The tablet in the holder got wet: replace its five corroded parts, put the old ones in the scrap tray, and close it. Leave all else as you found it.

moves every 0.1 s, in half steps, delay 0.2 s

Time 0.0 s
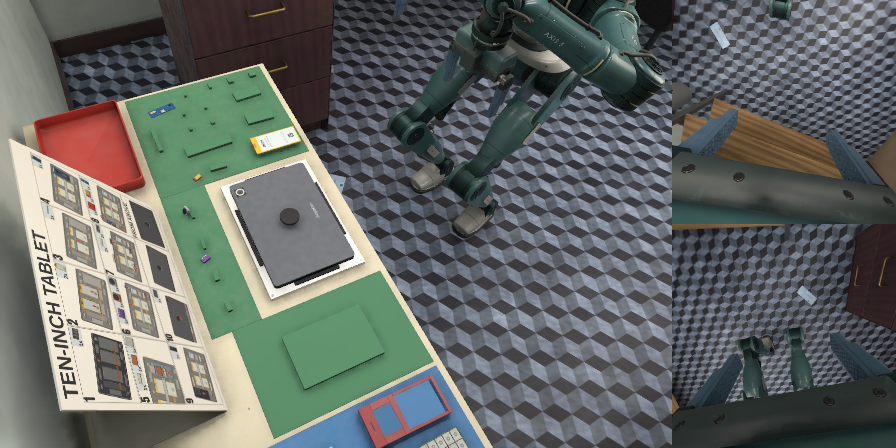C556 R535682527500600500440500580110e512660591 L573678445500600500560500420110e640655434

hold
R500496500 L500496500
R500486500e500484500 L500486500e500484500
R500470500e500468500 L500470500e500468500
R500456500e500458500 L500456500e500458500
R500448500e501452497 L500448500e498454501
R500448500e501452497 L500448500e498452501
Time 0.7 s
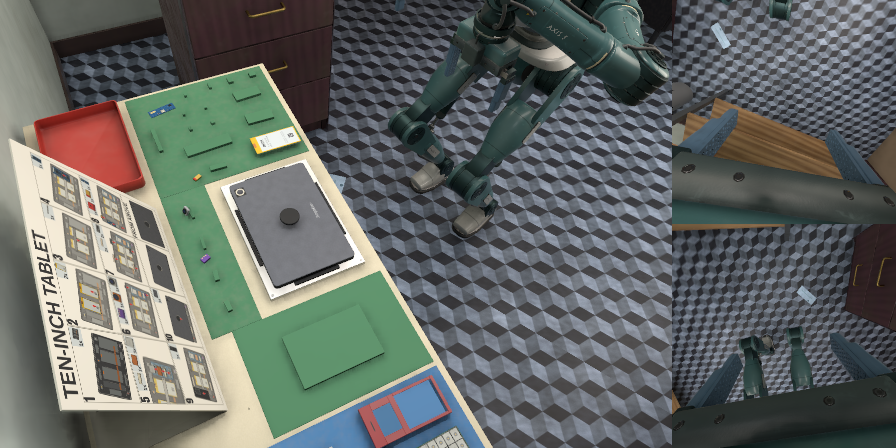C556 R535677527500600500440500580110e512656591 L573673445500600500560500420110e640652434

R500452500e500454500 L500452500e498454501
R500456500e500456500 L500456500e500456500
R500456500e500456500 L500456500e500456500
R500458500e500458500 L500456500e500456500
R500458500e500458500 L500458500e500458500
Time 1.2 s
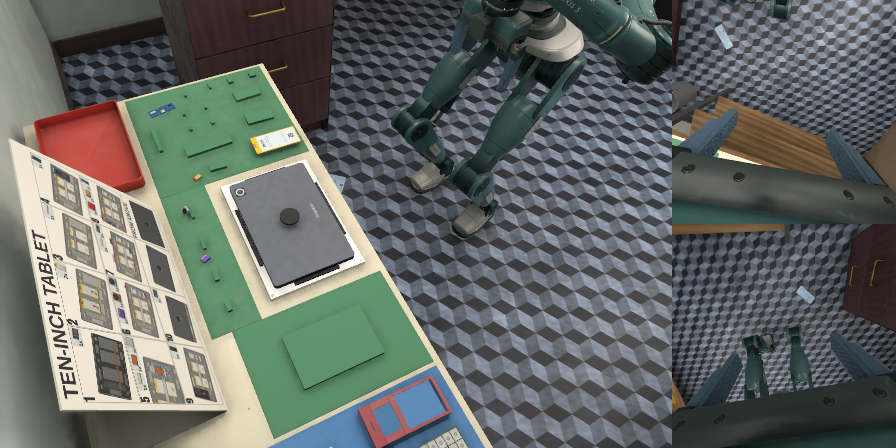C556 R535664527500600500440500580110e512644591 L573660445500600500560500420110e639640434

R500460500e500458500 L500460500e500460500
R500460500e500460500 L500462500e502460499
R500468500e499462503 L500468500e503462498
R500482500e499474503 L500482500e503474498
hold
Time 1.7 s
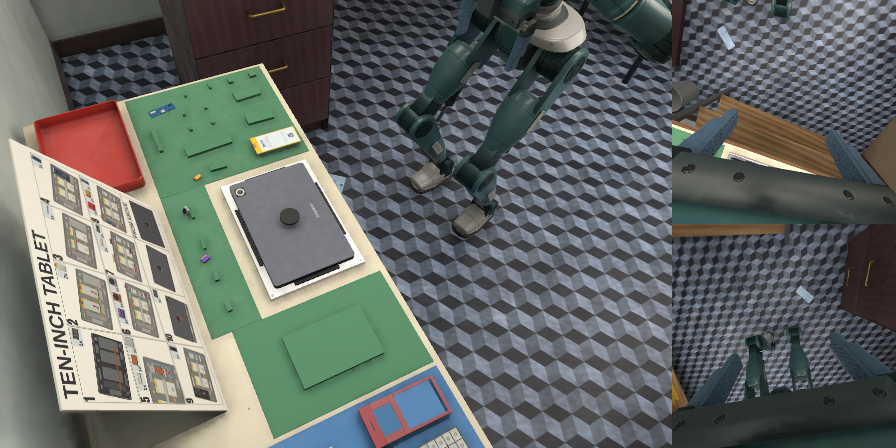C556 R535653527500600500440500580110e512633591 L573649445500600500560500420110e639629434

hold
hold
hold
hold
B501501500
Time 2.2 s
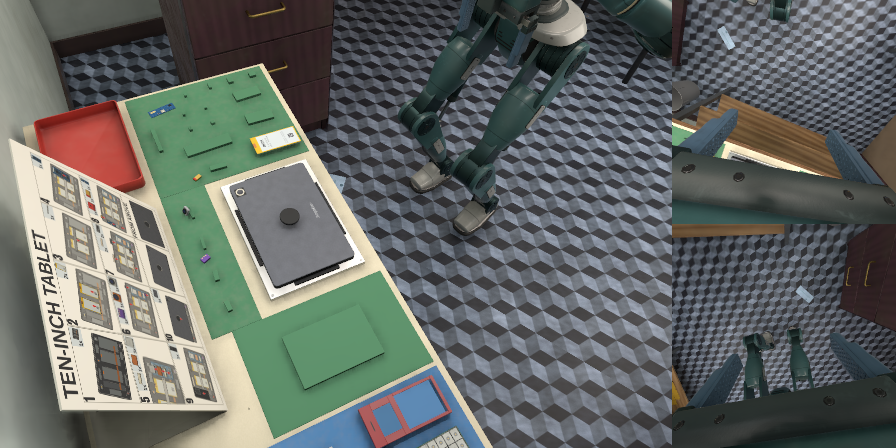C556 R535652527500600500440500580110e512630591 L573648445500600500560500420110e640626434

B506504499
B512508497
B519512495
B526516494
B532519492
B538523491
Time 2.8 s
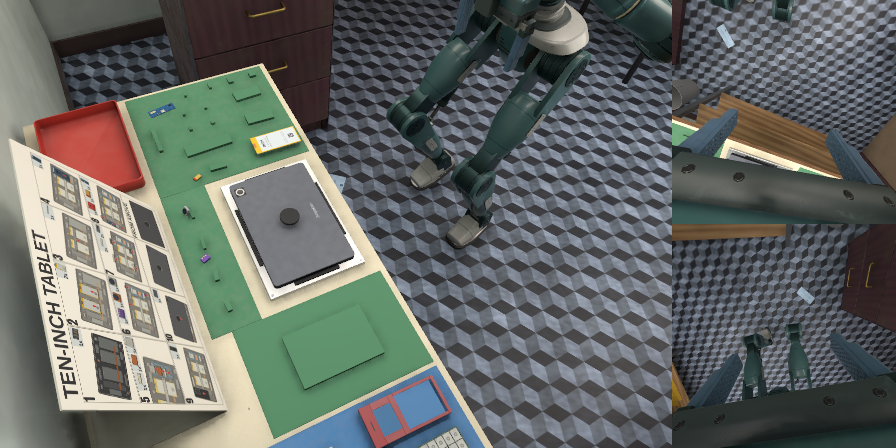C556 R533652523500600500441500580110e510630587 L570648440500600500559500420110e637625429

B543526490
B547529489
B551531488
B555534487
B558536486
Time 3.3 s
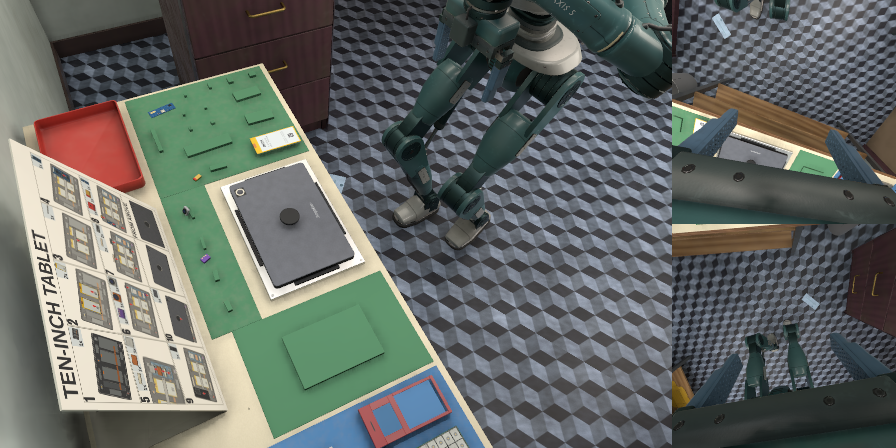C556 R522652504500600500443500582110e502630569 L557648420500600500557500418110e623625406

B560537485
B562538485
B563538485
B564538485
B563538485
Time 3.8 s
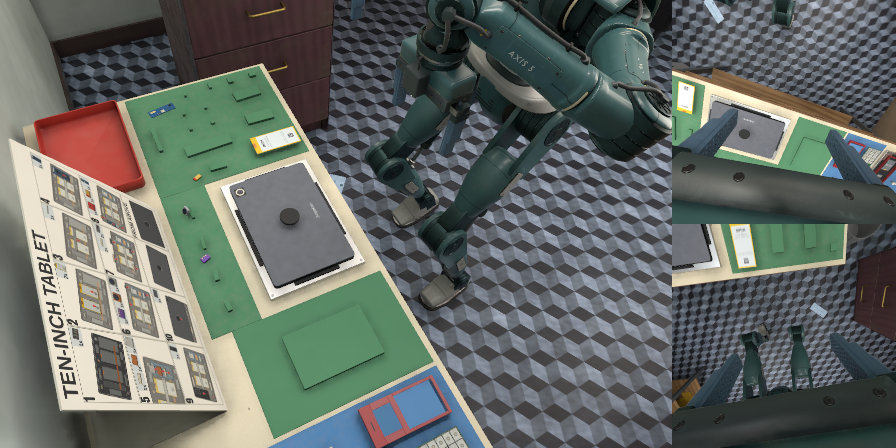C556 R506652476500600500448500585110e489630542 L536648391500600500552500415110e601625373

B561537485
B558536485
L501498502 B556534486
B553533487
B550531489
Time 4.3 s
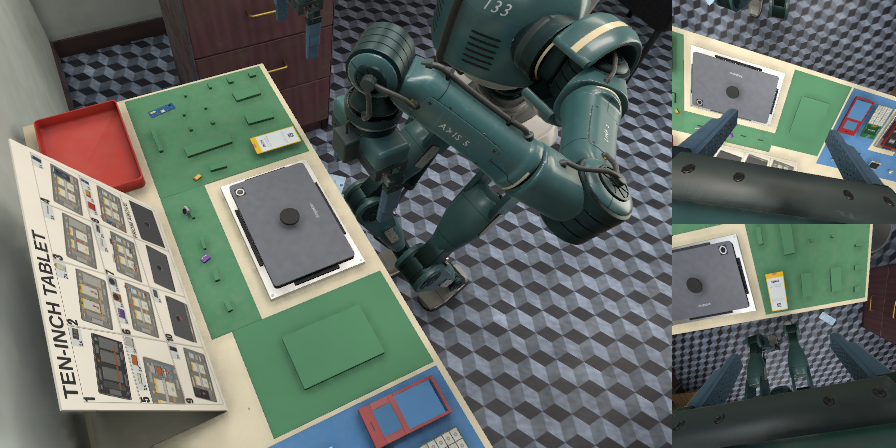C556 R486652448500600500453500588110e473630515 L512648361500600500547500412110e576625340

B545528490
B540524490
B534520491
B528517493
B522514495
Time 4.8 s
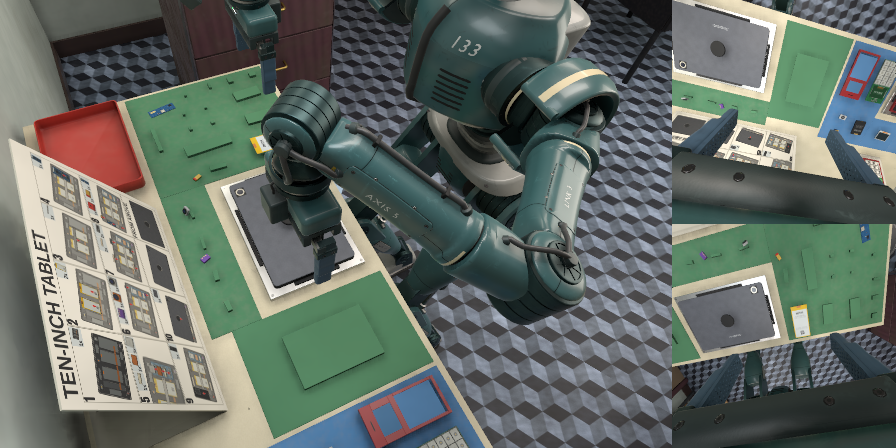C556 R470652427500600500456500590110e460630494 L492648338500600500544500410110e556625315

B515510496
B509506498
hold
hold
hold
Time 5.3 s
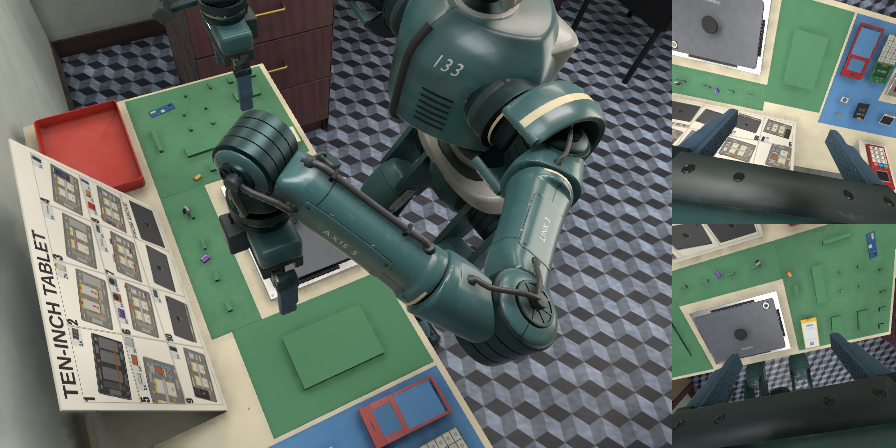C556 R463652418500600500458500591110e455630486 L484648329500600500542500409110e547625305

hold
hold
R506518508500500500460e503498518 L504514524500500500460e504492499
R513538518500500500460e505496535 L510528554500500500460e506482501
R520556530500500500460e509492552 L516538579500500500460e507472503
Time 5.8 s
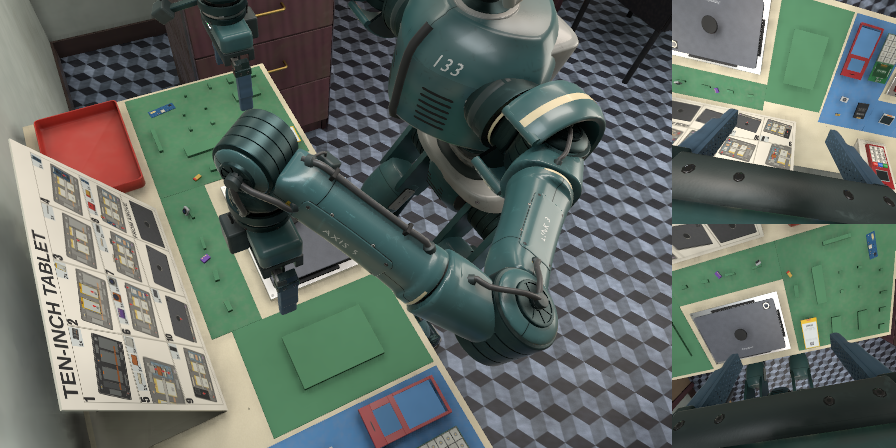C556 R463652418500600500458500591110e455630486 L484648330500600500542500409110e547625305

R524568535500500500460e513490561 L516546591500500500460e497474507
R526576538500500500460e513506557 L519552598500500500464e484488511
R523572537500500500460e510522546 L519552598
R518558529499500498460 L519552598
R511540519499500498466 L521554600
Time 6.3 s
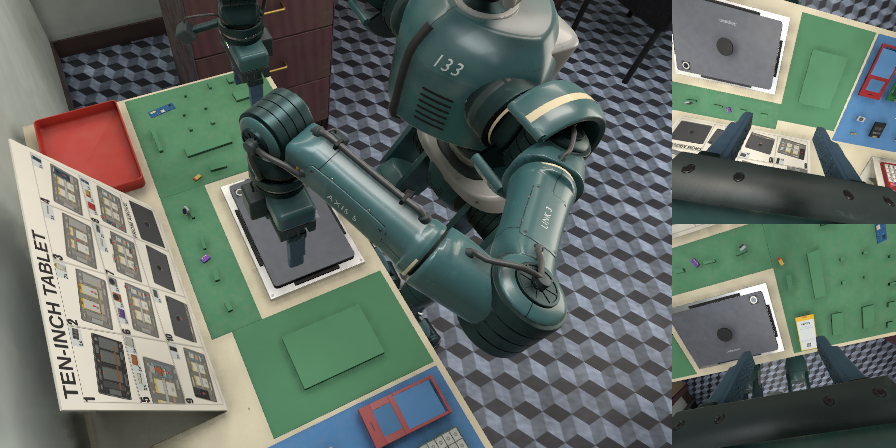C556 R469667426499600500458499591073e457629498 L488658349500600499542500409071e546620306

R506520508 L519552598
R502506503 L519552594
L516542576
L513530557
L505514528
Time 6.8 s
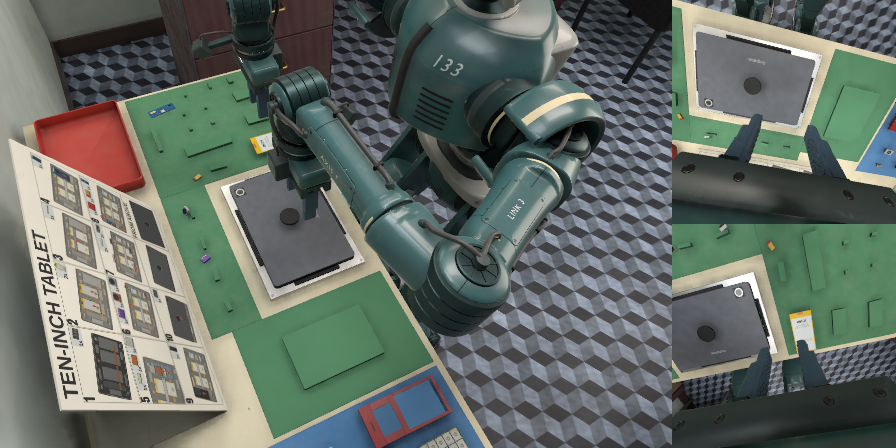C556 R471676430500600500458500591030e458633504 L493672375500600499542499409053e534623313

hold
L500500500
hold
R500504500500500500470 L498504501
R500522493496500498500 L495520506
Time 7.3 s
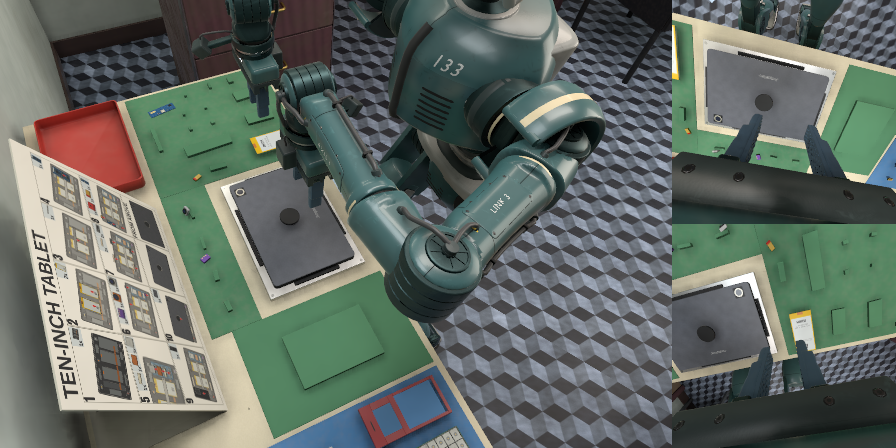C556 R471676430500600500458500591030e458633504 L495676383500600500542500409053e529624317

R500546486491500497500 L486540512
R500570478485500493500 L478560518
R502586474482500491500 L474576523
R501590473479498490500 L474584523e473538521
R499584474480498492500 L476580521e476534521
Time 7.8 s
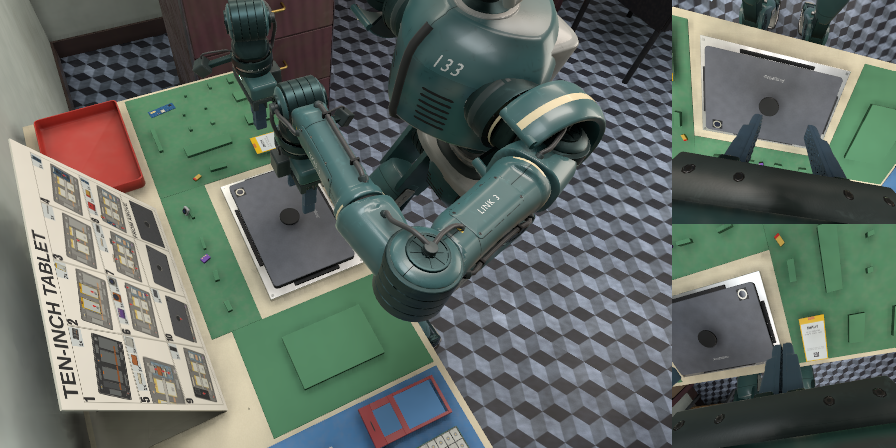C556 R471687427504600492458509590000e458638505 L491686386500600500542500409053e526628319

R499570481487500495500 L481564515
R499550491493500497500e505518507 L490544510
R501524497 L495522503
R500506500497500499500
R500500500 L500500500
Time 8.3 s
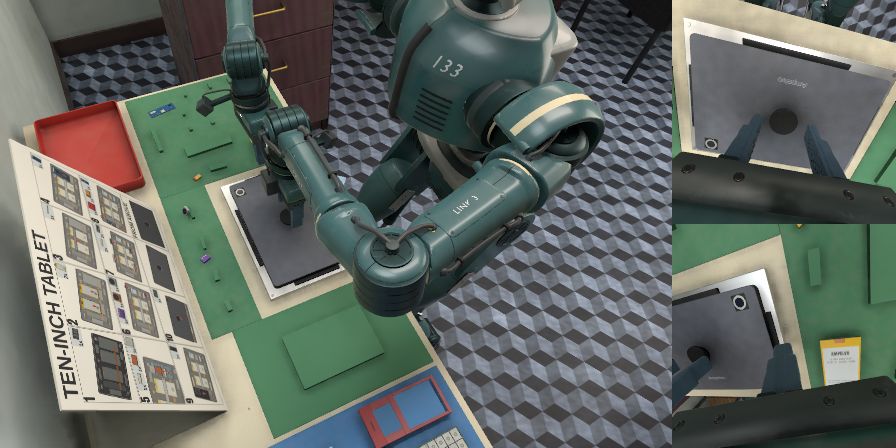C556 R471705422509598481458522588000e460649508 L487703390500600500542500409053e520637324

hold
hold
hold
R502508496 L499508498500498500500
R503518491 L499518498
R503520491 L501522497
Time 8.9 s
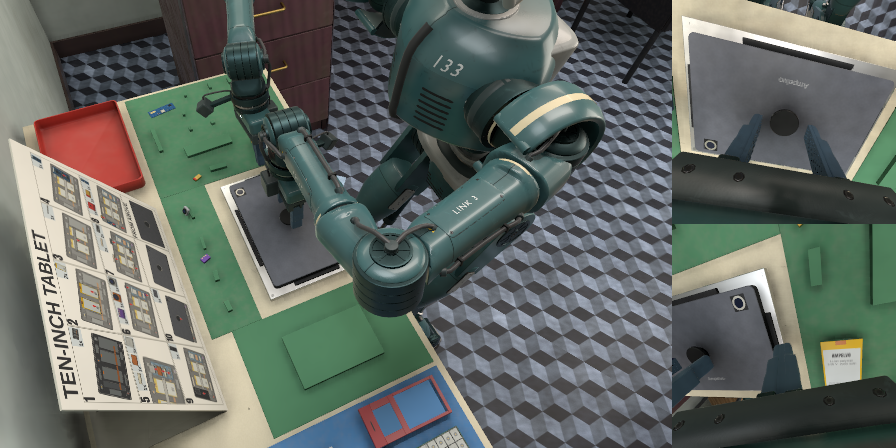C556 R471706422510597480458522588000e461649508 L486703390500600500542500409053e520638324

R503516493 L500518500
R503510493 L500510500
R503506491 L501504502501500502473
R503502491 L500502500
R503500493
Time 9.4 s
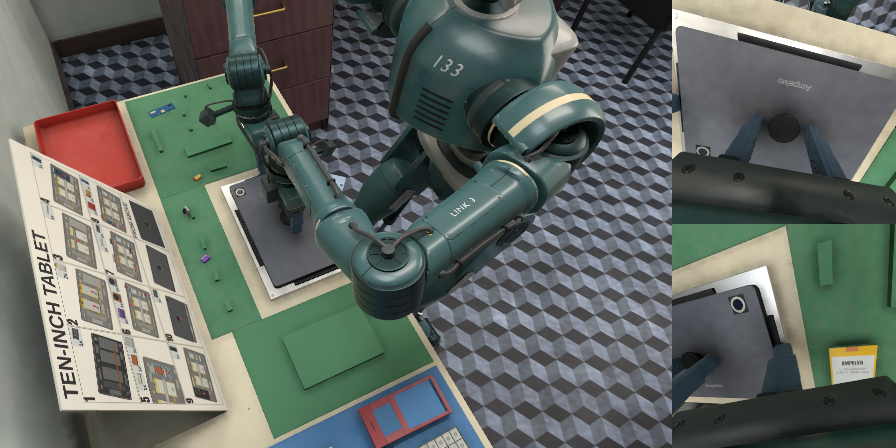C556 R472710419510597480458522588000e460652506 L486707390500600500543500410053e520640324

hold
R504500495
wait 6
R504502495 L500496500
L500494500
L500490500
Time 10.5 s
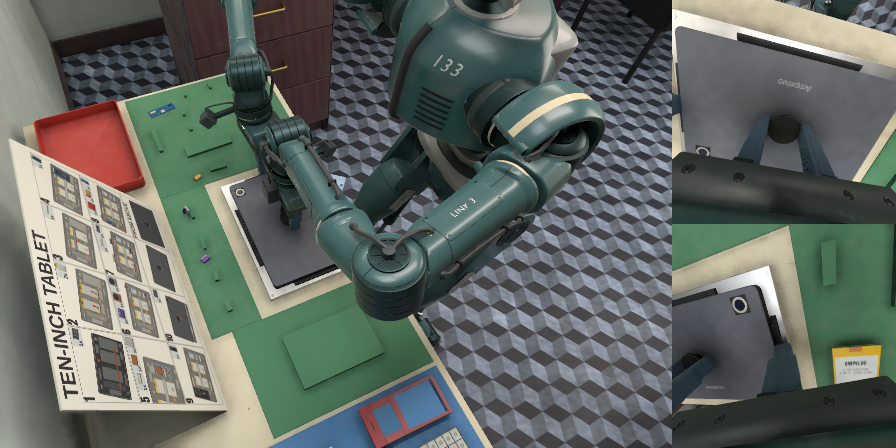C556 R472710419509598480458522588000e460652505 L487708390499600500543500410037e520640324

L500488500
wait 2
L500500500
hold
R502502496 L501496497
R501502502 L506480484
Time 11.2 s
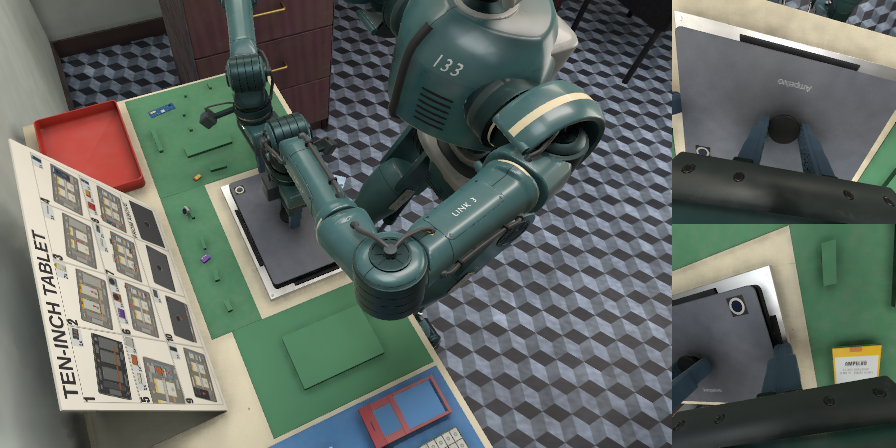C556 R472710419509598480458522588000e460652505 L486706390499600500543501410037e520639324

R497500507 L512464468
R496498512500500500500 L522466436
R494492512 L532480412499504498500
R496478505500502500500 L532494412499518498500
R499466498501504502523 L527498426500530500500
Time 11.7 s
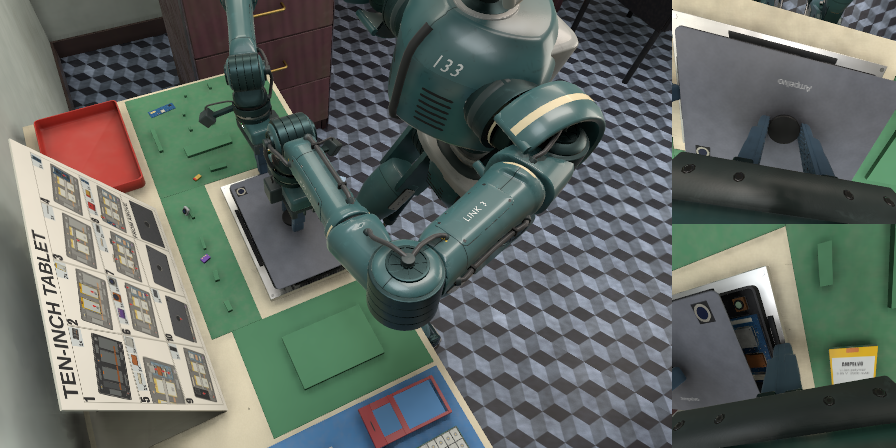C556 R472710420510597480458522588000e460652506 L489700383499600500543501410037e526636318

R505466489504516502500 L519500443500536500500e552494466
R510474479507528503500 L515500455500538500500e540492477
R509484474507534503500 L513500462499540498500
R511492473508536504500 L511500463500540500500
R511496473508538504500 L511500463500538500500
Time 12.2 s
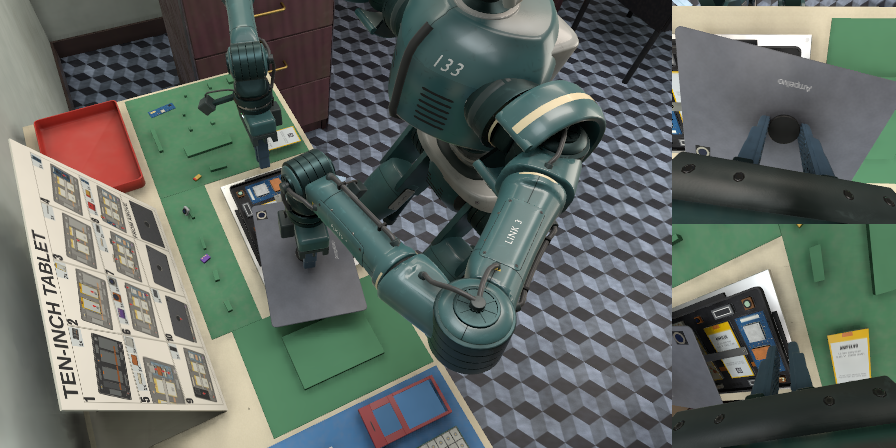C556 R472703419506598481468519593017e459649504 L495700365499600501518501402037e542635306

R511498473508538504500 L513500462500538500500
R511500473508538504500 L514500464500538500500
R512502475508538504500 L514500464500538500500
R512500475508538504500 L512500465498538501500
R512500475508538504500 L512500465498538501500
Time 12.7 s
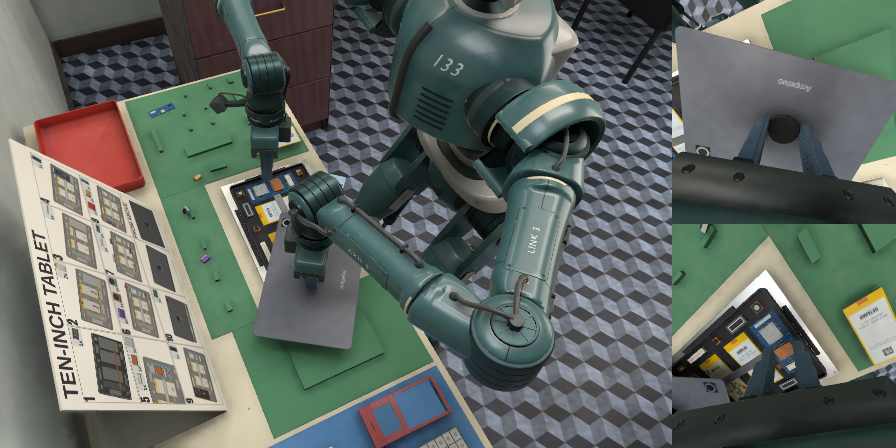C556 R475702412497599488501512599023e455648491 L498700355500600501483501402037e551636302

R513500474508538504500 L514500464500538500500
R512500475508538504500 L514500464500538500500
R512500475506538505500 L511498463500538500500
R512500475506538505500 L511498463500540500500
R513500474508538504500 L513500462500540500500e533494494
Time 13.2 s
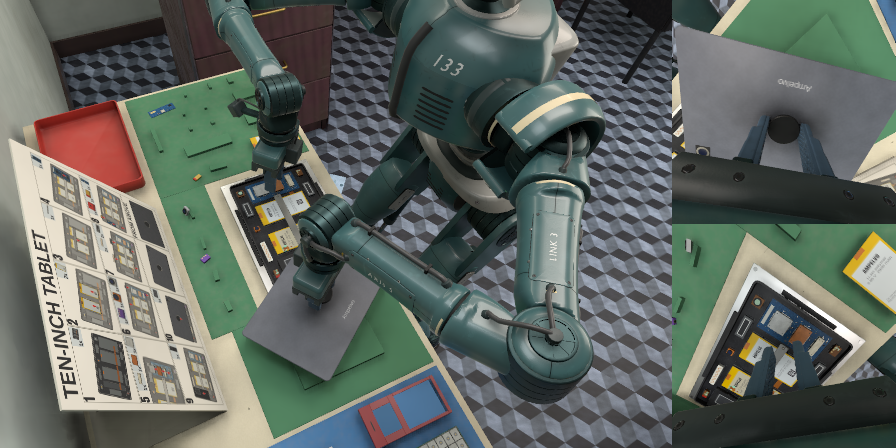C556 R478702405491600498535505594023e454649476 L502700345499600501450501414037e561637299

R513500474508538504500 L514504464500538500500
R515500475508538504500 L514508464500538500500
R515500475507538503500e509482450 L512514465500538500500
R513502474507536503500e509468453 L512524468498536501500
R513504474508538504500 L511532470498530501500
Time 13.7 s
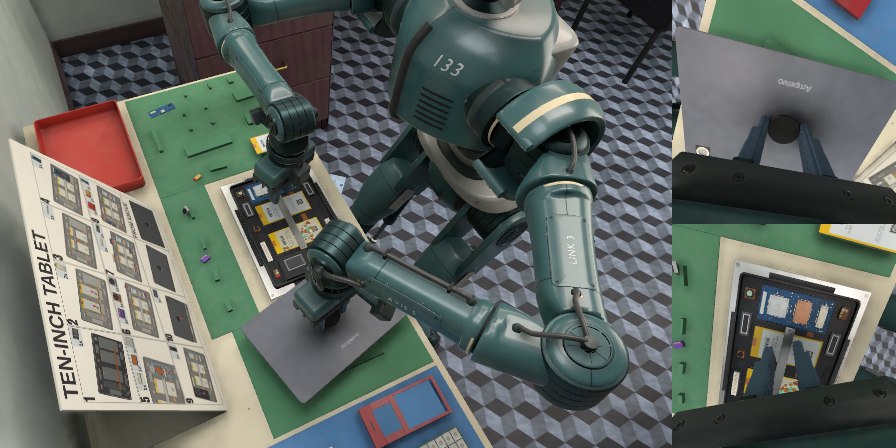C556 R481702398487599509565501576023e456649461 L505701336500600502422501437037e570636297

R515510475508538504500e516492450 L508534480500520500500
R515516475508536504500e515484455 L502532489500512500500
R509522482505526504500e514490464 L499526496
R506526488502516503500e510506479 L500516500
R504520495500508500500e504510492 L501508502
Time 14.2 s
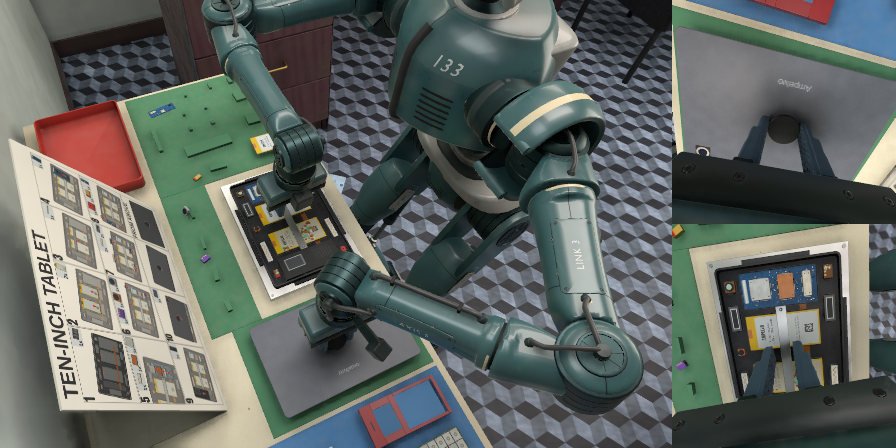C556 R485704392489597520587500550023e459644449 L507708329500600501410501457037e574639297

hold
L500502500
hold
L500502500500500500517
R500504500
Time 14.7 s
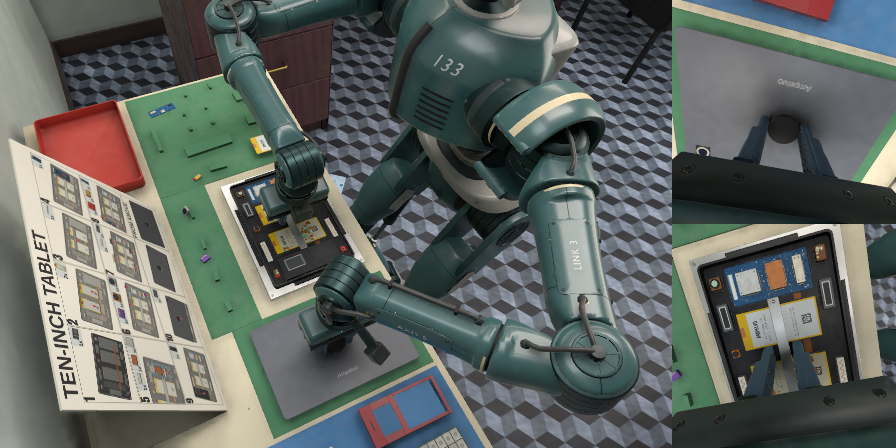C556 R486708390490597522590500543023e461644446 L507710329500600501410500457037e574640297

R500508500 L500500500
R500510500
R500508500
hold
hold
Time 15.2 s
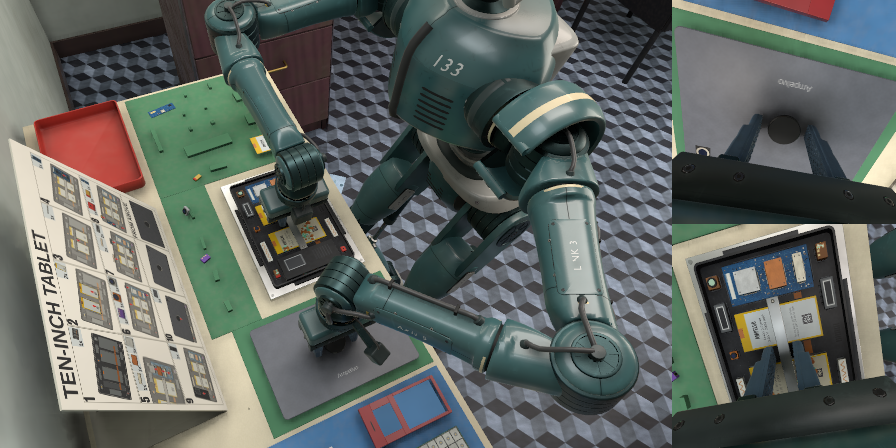C556 R486709390490597522590500543023e461645446 L507711329500600501410500457054e574640297

hold
R499502498500500500483 L500488500
L500476500
L500472500
R500500500 L501478502
L500486500
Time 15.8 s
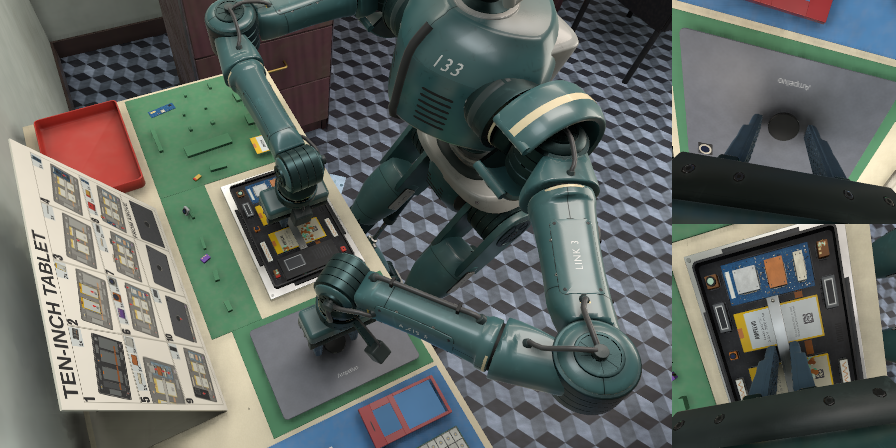C556 R486710390490597522590500543014e461646446 L507708329500600501410500457054e574639297

hold
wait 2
R496500501
R494500502
R492498503
R492496503
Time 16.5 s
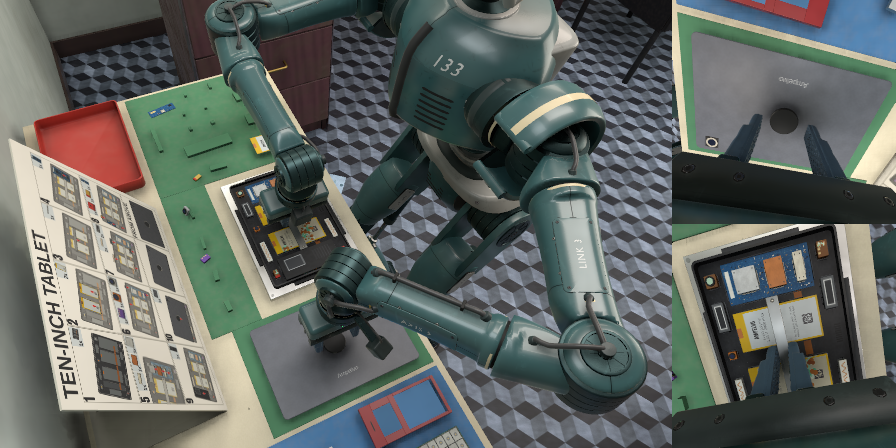C556 R486710390490597522590499543012e461646446 L507705329500600501410500457054e574638297

R492494503
R492492503
hold
hold
hold
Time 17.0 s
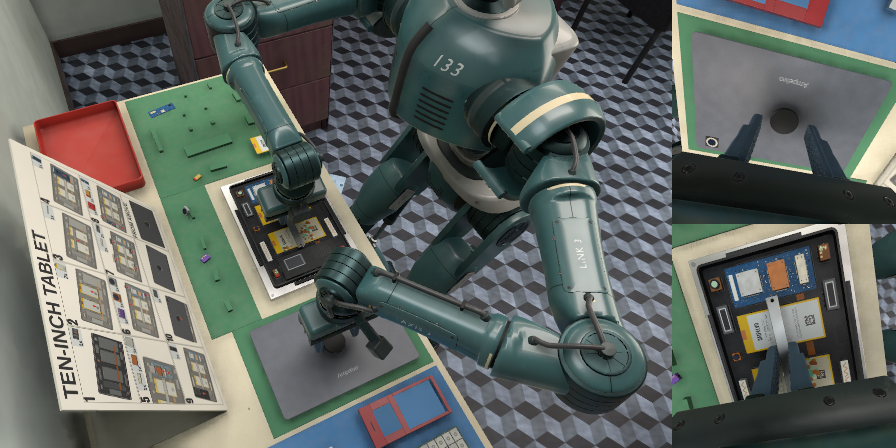C556 R485709391490597522590500543012e460645447 L507705329500600501410500457054e574638297

R503498498
R505492497
R493476505
R475462517
R450466537
R430478551
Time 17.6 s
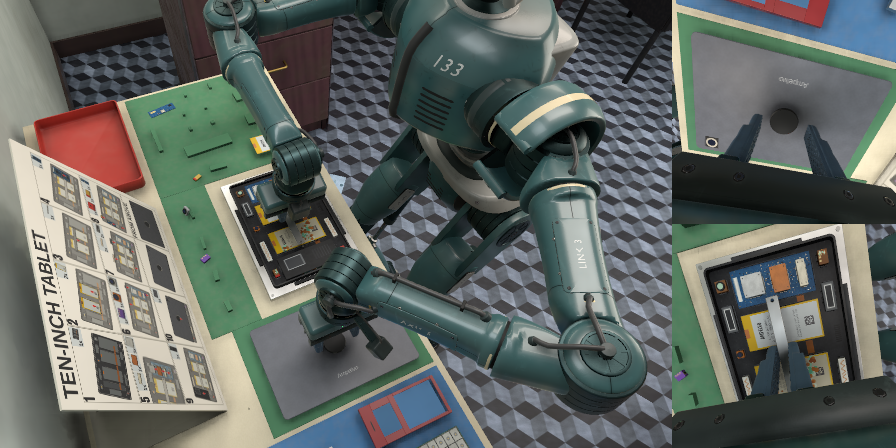C556 R484705391489597522590500543012e460644447 L507705329500600501410500457054e574638297

R416490561
R410496563
R408500564
R406500565
R409500565
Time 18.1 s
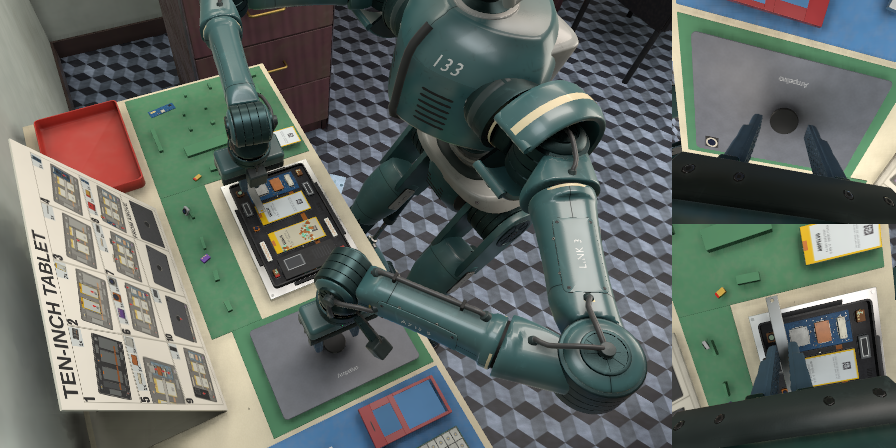C556 R464701405490597522590500543012e455640465 L507705329500600501410500457054e574638297

R407500566
R406498565
R407498562
R408498564
R409500565
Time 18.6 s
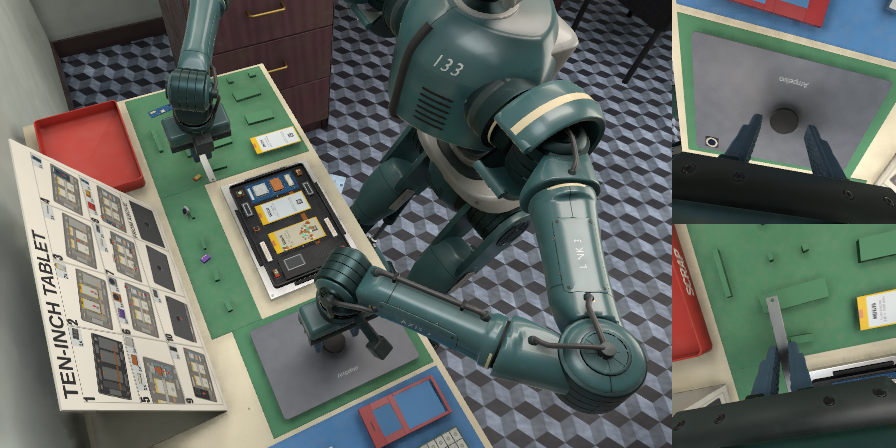C556 R439701423490597522590499543012e454639484 L507705329500600501410500457054e574638297

R414508559
R426518551
R441530541
R459538528500498500500
R476538519
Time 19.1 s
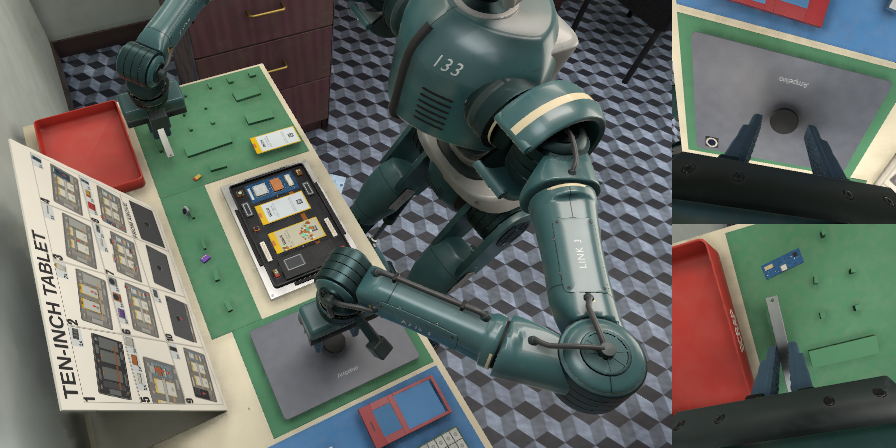C556 R417703438490597522590499543012e455639493 L507705329500600501410500457054e574638297

R490530510
R497524502
R500516500
R502510499
hold
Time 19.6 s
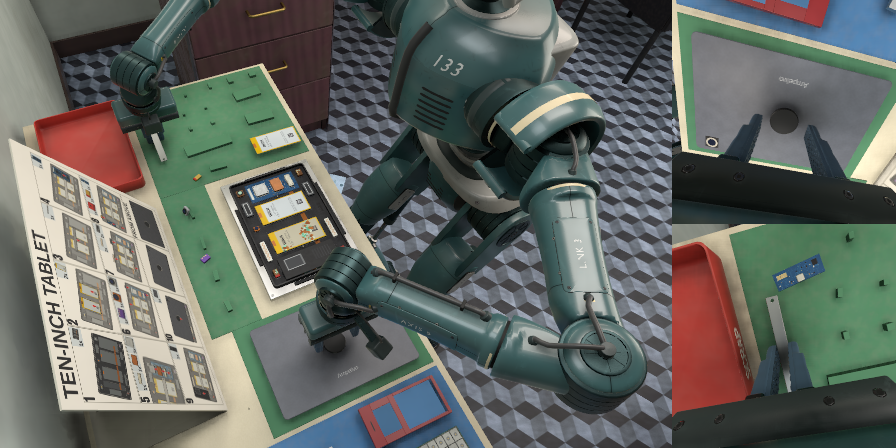C556 R413712441490597522590499544012e455643493 L507705329500600501410500457054e574638297

R500502500
hold
R500502500500500500515
R500502500500500500510
R500500500
hold
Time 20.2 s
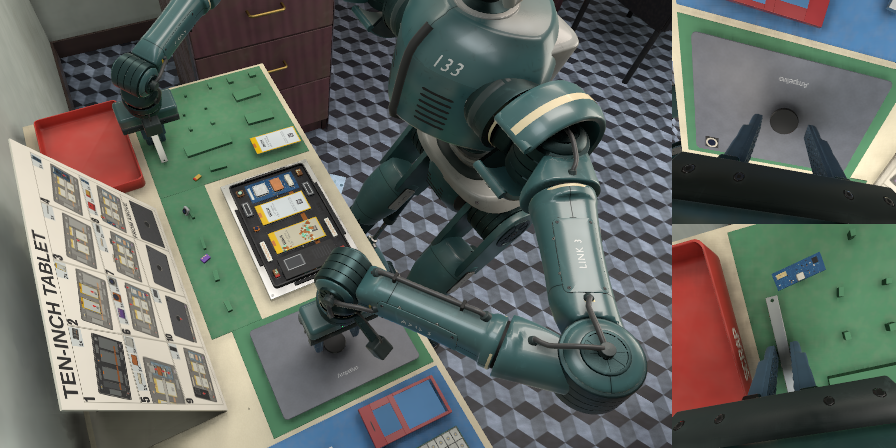C556 R413712441490597522590500544021e455643493 L507705329500600501410500457054e574638297

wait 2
R500488500
R500478500
R502474499
R502472496500498500500
R508462487500494500500
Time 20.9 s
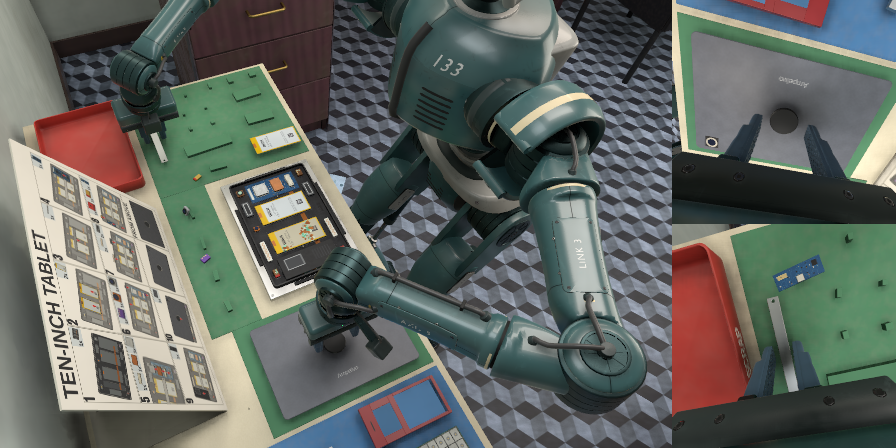C556 R413710441490597522590500544022e455642494 L507705329500600501410500457054e574638297

R520456476499488498500
R535462459498478497500
R547474445498468494500
R555486435498464494500e495488472
R557494431498462494500e495490465
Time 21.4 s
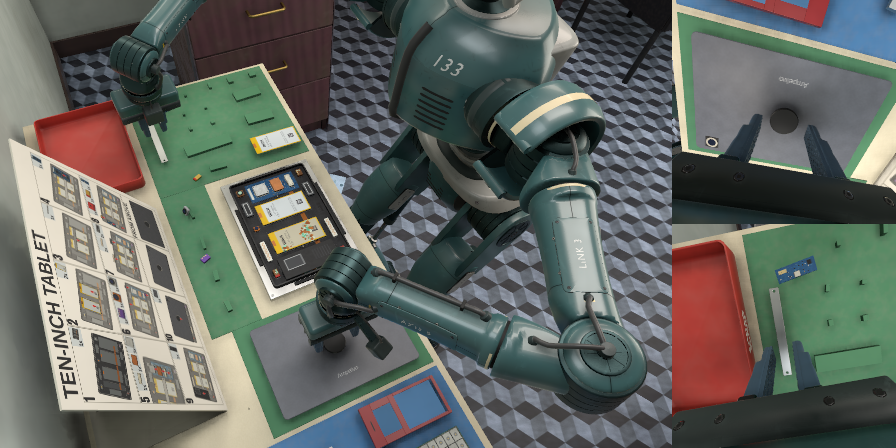C556 R417701436489597520586499552022e455639493 L507705329500600501410500457054e574638297

R557500431498462494500
R558502433497462492500
R557498431497462492500
R558500433498462494500
R557500431498464494500
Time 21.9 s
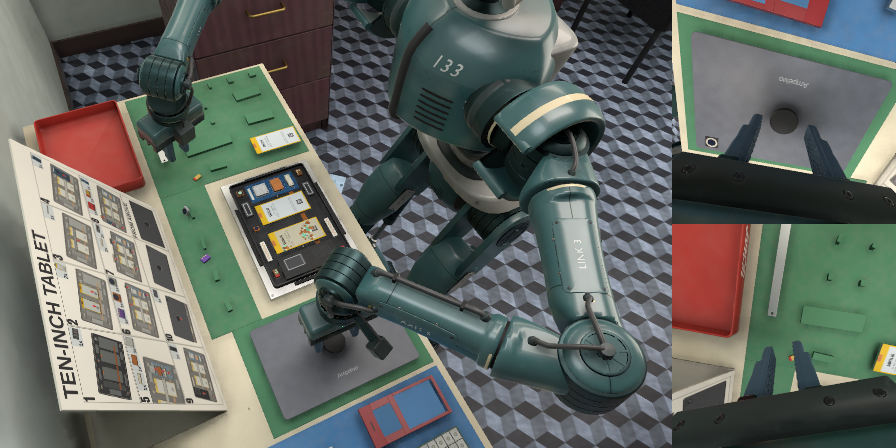C556 R432699419488598514563496578022e454637484 L507705329500600501410500457054e574638297

R557502431497464492500
R557502431497462492500
R557500434498462494500
R558500433498462494500
R557500434497464495500
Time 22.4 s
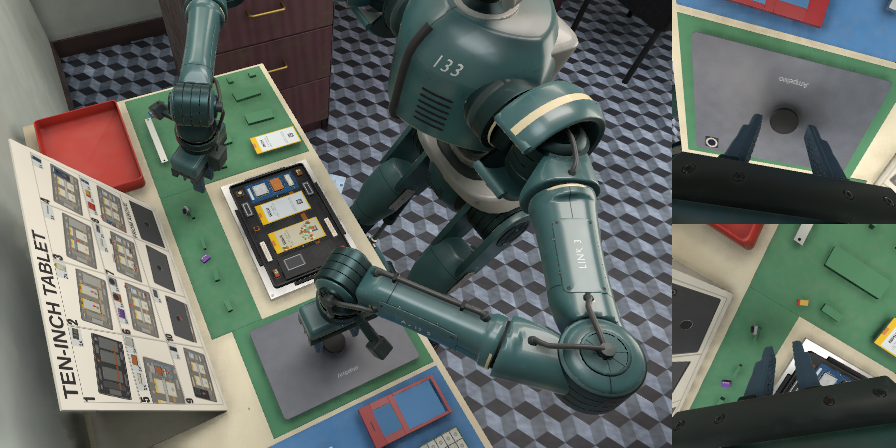C556 R447699401490599509533495594022e454638471 L507705329500600501410500457054e574638297

R558502433495464493500
R558502433497462492500
R558502433498462494500
R557500434498464494500
R558502433498462494500
